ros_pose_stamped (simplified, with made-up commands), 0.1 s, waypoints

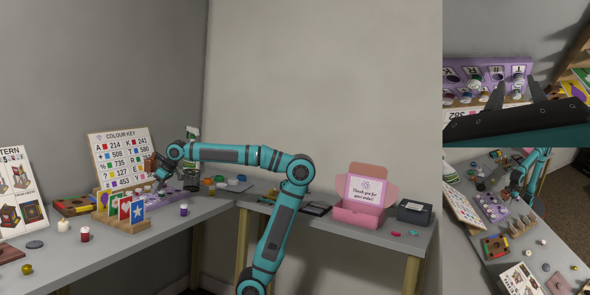R 452 289 1038, 38 22 -90, -51 86 0, 46. Camera -1062 1256 1609, 73 -65 -19, -66 -75 7
pose: {position: {x: 0.4516, y: 0.2889, z: 1.0378}, orientation: {x: -0.255, y: 0.940, z: 0.059, w: 0.217}}
gripper: {position: 0.0457}

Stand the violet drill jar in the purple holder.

pose: {position: {x: 0.3787, y: 0.2455, z: 1.0383}, orientation: {x: -0.274, y: 0.937, z: 0.061, w: 0.208}}
